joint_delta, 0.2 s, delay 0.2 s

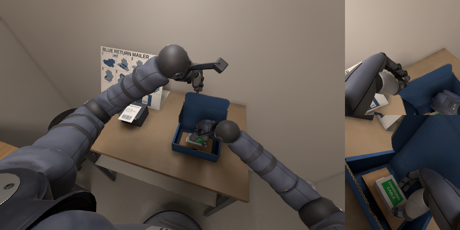R joints 39 23 -59 109 26 -77 35, 495 -2 57, 0 1 -100, 87 50 1, 46, tips 15 14 125, 24 75 126, 6 74 125, -10 40 66, -22 39 60. L joints 62 26 -48 118 34 -99 64, 545 55 290, 18 -21 -96, -98 0 -18, 0, tips 15 -43 124, 24 -50 125, 6 -52 125, -10 -41 61, -22 -40 55. Torso joints 725. Base. Head 17 49. Camera 123 23 613, 63 20 -75, 30 -96 0

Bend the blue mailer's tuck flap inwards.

R496500496492499503497498t499502501i500499500m500500500r500500500l500500500 L482513481500484530507501t501496499i499502499m500500499r500500500l500500500 B500500500
